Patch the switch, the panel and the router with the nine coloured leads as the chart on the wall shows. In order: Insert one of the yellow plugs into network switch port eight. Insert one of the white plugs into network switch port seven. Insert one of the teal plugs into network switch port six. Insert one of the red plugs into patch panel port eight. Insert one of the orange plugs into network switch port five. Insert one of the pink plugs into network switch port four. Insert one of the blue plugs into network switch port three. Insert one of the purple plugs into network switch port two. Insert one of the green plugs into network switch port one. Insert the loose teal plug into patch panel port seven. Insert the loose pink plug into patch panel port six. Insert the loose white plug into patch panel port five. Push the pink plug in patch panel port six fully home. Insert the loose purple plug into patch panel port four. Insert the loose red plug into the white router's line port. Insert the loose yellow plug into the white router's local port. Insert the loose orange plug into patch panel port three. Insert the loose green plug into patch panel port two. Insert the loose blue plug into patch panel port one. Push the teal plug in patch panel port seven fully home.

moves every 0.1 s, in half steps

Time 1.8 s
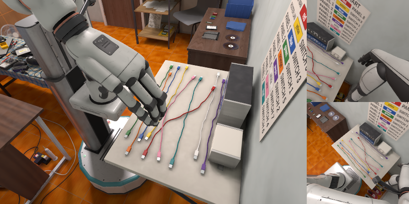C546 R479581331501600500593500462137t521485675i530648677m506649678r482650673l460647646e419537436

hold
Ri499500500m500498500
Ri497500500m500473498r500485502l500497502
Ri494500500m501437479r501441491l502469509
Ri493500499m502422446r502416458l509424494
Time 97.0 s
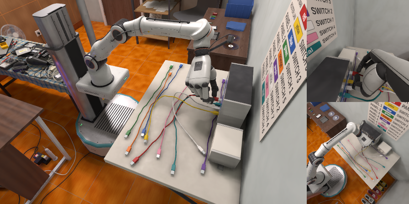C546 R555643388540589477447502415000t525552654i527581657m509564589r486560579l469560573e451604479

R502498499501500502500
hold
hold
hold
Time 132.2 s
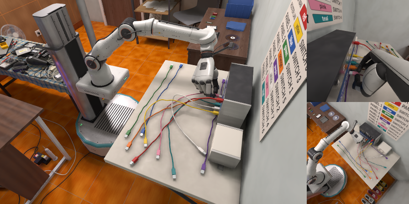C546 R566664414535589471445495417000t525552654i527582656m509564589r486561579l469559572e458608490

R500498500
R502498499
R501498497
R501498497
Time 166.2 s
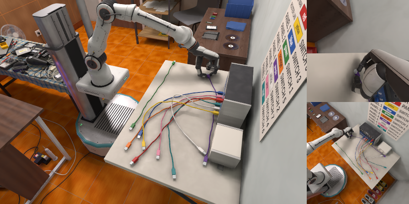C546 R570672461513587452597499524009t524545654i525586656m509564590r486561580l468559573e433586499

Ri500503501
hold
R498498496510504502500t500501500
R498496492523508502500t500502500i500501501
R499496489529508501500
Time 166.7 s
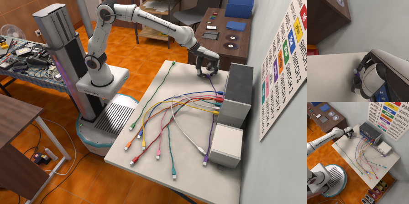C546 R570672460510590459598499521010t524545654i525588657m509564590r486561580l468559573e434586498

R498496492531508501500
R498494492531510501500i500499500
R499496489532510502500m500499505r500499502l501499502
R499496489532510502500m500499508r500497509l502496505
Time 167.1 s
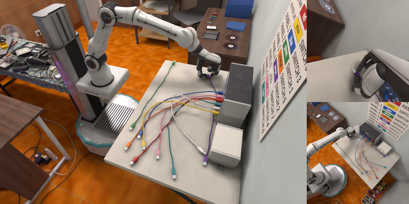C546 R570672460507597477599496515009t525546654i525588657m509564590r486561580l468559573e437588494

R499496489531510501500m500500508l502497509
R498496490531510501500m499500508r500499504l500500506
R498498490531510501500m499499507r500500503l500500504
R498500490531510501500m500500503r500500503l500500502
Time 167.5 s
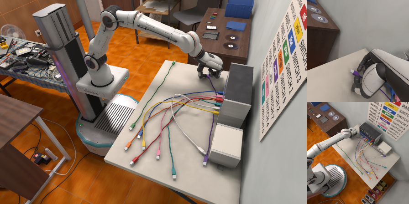C546 R570672459505600504600495505008t524546654i525588657m509562602r486558588l469557581e440591488

R498498492531510501500m500500503l501500502
R498500490532510502500m500500502r500500503l501500502
R498500490532510502500r500500503
R498500490531510501500
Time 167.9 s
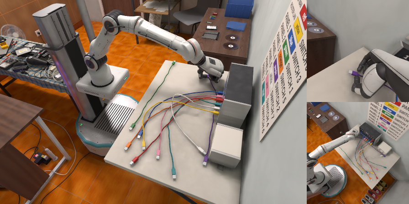C546 R570672458504596527600496497008t524546654i525588657m509562605r486558593l470556584e442595483

R498500490531510501500l500499501
R498502492531510501500
R498502492529510501500
R497500495521506501500
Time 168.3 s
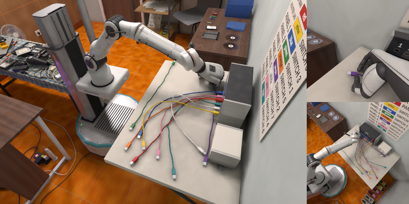C546 R570672458506589546599499489008t524546654i525588657m509562605r486557594l469555584e444599477

hold
hold
hold
Rt500501500i500498499
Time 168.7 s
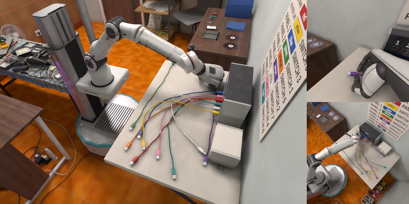C546 R570671457506586551599500488008t524546654i525588657m509562605r486557594l469555585e445600476

R499498503500498496500
R499500507498494492500
R498500510498494492500t500501499i500498499
R499500512500494491500t500505498i500495498m500500497r500500497l501501497
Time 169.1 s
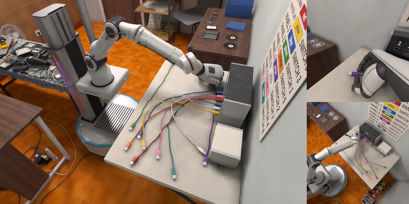C546 R570672459509586551599495491006t525547654i525586656m509562605r486557594l469555585e444599477

R499500507t501508497i501492497m500500495r500500496l501501496
Rt500499501i500500501m500500501r500500501l500500501
Rt499497502l500500502
Ri499504502m500500503
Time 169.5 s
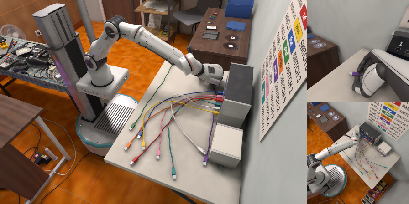C546 R570672459510586551599493492004t524548654i526585657m509562605r486557594l470556584e444599477

R498498501t500500501i500499501m500500501
Rt500506500i500495500m500500501
hold
Rt500505500i500494499l500500501
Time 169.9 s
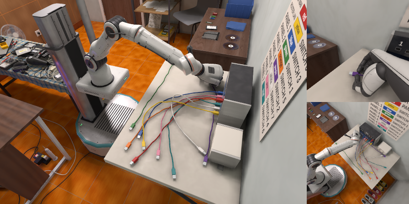C546 R570672460510586551599493492000t524551655i525583658m509561605r486557594l470556584e444599477

Rt501502498i501496497m500501499r500500499l501500500
Rt501507496i502491495m500500496r500500496l501500497
Rt502512493i503487492m500500495
R498496501m500500495r500500496l501500496
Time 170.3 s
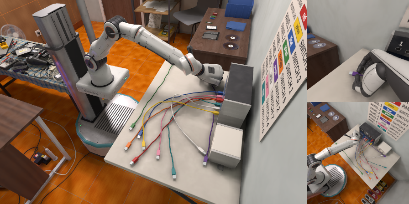C546 R570672460510586551599493492000t525551654i526581656m509561601r486557591l470556582e444599477

R498494501t502513494i502488494m500500495r500500496l501501496
R498488501m500500496r500500496
R498482501t501513494m500500496r499500496l500501497
R498474501m500500496r499501496l500500497
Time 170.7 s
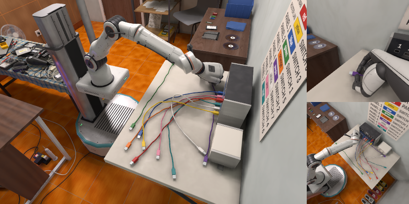C546 R570669460510585551599493492000t525552654i526581656m509562596r486557586l470557577e444599477

R497472499
R497470499500498500500m500500496r500501496l500501497
R498470501
R498480501m500501497r500501497l500501497
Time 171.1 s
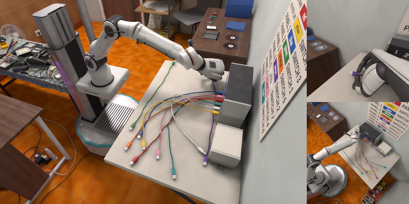C546 R570663460509586551600493493000t524552654i526581656m509562591r486558582l469558574e443598477

hold
Rm500502498r500502498l500501498
hold
hold
R490496498500508500500r499502499
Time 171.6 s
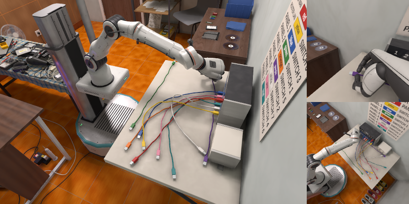C546 R570663460509585551600493493000t524552654i526581656m509564589r486560580l469559572e443598477

R480494496500518500500
R471490494499524498500
R467492491498530501500
R465492488498534501500
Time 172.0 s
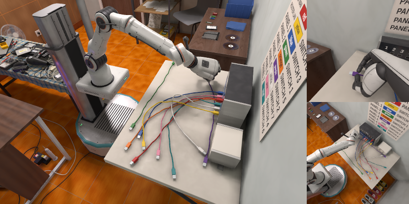C546 R564662458520585548596493472000t524552654i526581656m509564589r485561579l469559572e434590483

R468492489498534501500
R470492488496536502500
R472492489496536502500
R476492487496536502500
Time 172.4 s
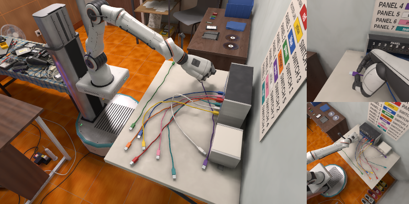C546 R559661454532586541585493447000t524552654i526581656m509564589r485561579l469559572e423582490

R478494486497536504500
R480496485499534503500
R484496485498532501500
R489496485496530502500
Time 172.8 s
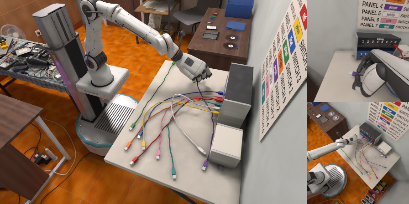C546 R555660450541586531568494427000t524552654i526581656m509564589r485561579l469559572e416579496

R492494488496528502500
R492498488499526503500
R493496486499526503500
R493498486499526503500
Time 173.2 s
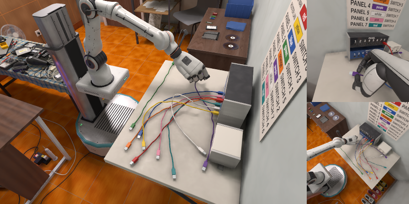C546 R554660447545586522552495415000t524552654i526581656m509564589r485561579l469559572e414578498

R495498485498528501500
R497500484496532502500
R498498481497536504500
R498498481499538503500
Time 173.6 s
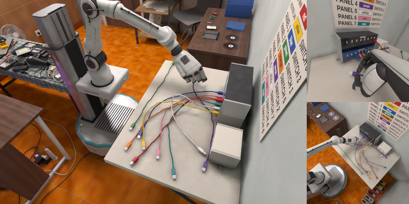C546 R554660443548587511530495405000t524552654i526581656m509564589r485561579l469559572e415578500

R498498481498538501500
R499498480498538501500
R502498481498538501500
R503502483499538503500
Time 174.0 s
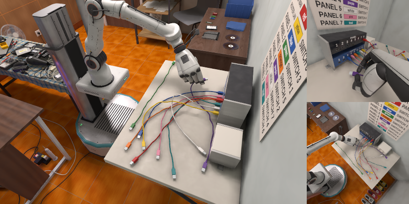C546 R554660438549587497502495400000t524552654i526581656m509564589r485561579l469559572e420580500

R504502485499536503500
R507502486499538503500
R509504487498538501500
R512506488498538501500
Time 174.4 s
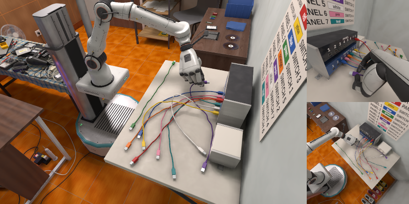C546 R555661435546588485478495403000t524552654i526581656m509564589r485561579l469559572e430584500

R516506488499538503500
R526508485501536502500t502513493i502488495
R536510483501534502500
R545510479498526501500
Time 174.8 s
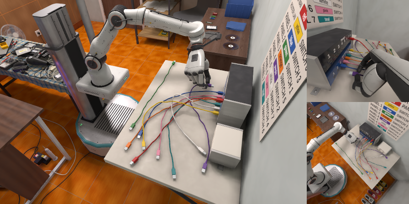C546 R561663431539588473450495413000t524552654i526581657m509564589r485561579l469559572e446594498

R549508477498520501500
R542506480500512500500
R531504485
R515500490
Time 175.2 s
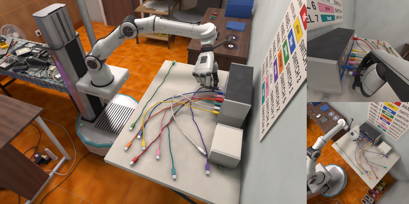C546 R570665427536589471444495417000t524552654i526581657m509564589r485561579l469559572e459607495

hold
hold
hold
R502496499501502502500
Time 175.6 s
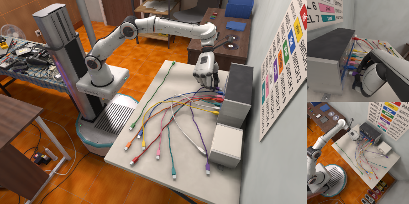C546 R570665427536588470444495417000t524552654i526581657m509564589r485561579l469559572e460608495

R506496499500504504500
R506498499
R504498498501502502500
hold
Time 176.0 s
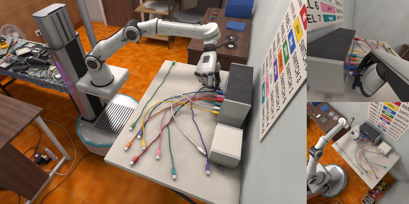C546 R571664427533589470443494418000t524552654i526581657m509564589r485561579l469559572e463612495

hold
hold
hold
R499500498499498498500
R501500497
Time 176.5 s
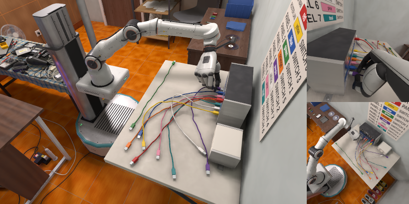C546 R571665426534589470443494418000t524552654i526581657m509564589r485561579l469559572e463612495

R501498497499500498500
R502498499
R502496499
R502496499
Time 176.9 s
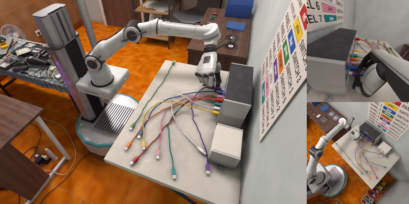C546 R572664426534589470443494418000t524552654i526581657m509564589r485561579l469559572e464613494

R503498496
R503500496
R503500496
R505498497499500498500
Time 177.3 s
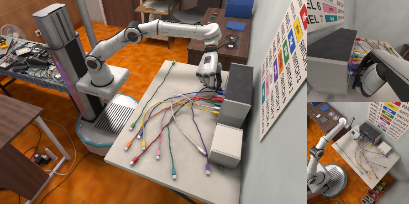C546 R573664426534589470443494418000t524552654i526581657m509564589r485561579l469559572e465615494

R505500497
R505500497
hold
R501498497
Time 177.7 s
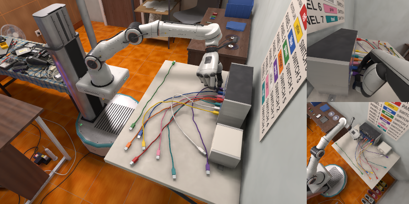C546 R574664425535589469443494418000t524552654i526581657m509564589r485561579l469559572e465616494

R497498499
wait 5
Rt502507497i501494497
Rt499500500i500499500
Rt500499500i500501500
Rt500498500i500502500
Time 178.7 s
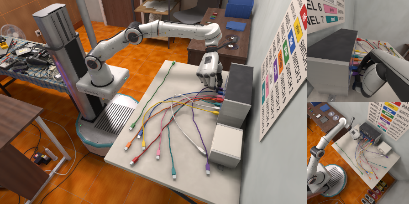C546 R574664425535589469443494418002t524550655i526582657m509564589r485561579l469559572e465615494

Rt501498500i500502500
Rt501498500i500503500
Rt500498500
Rt500499500
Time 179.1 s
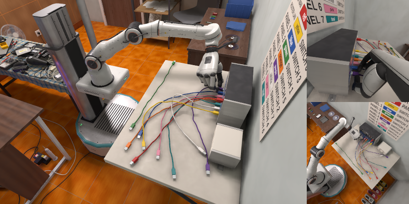C546 R574664425535589469443494418005t524548654i526584656m509564589r485561579l469559572e465616494

Ri499502501
Ri499503501
R493500499t500501500r501500500l499500500
R487502500
R483504501
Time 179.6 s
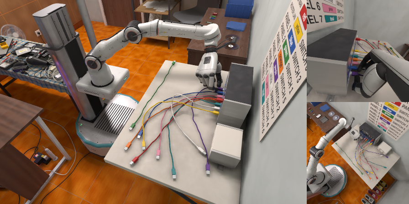C546 R573665425535589469443494418005t524549654i525586657m509564589r486561579l468559572e464614494

R481504502
R484504503r499500500l501500500
Rm500499503r499499502l501500502
Rt500499500m500499508r499499505l502497507
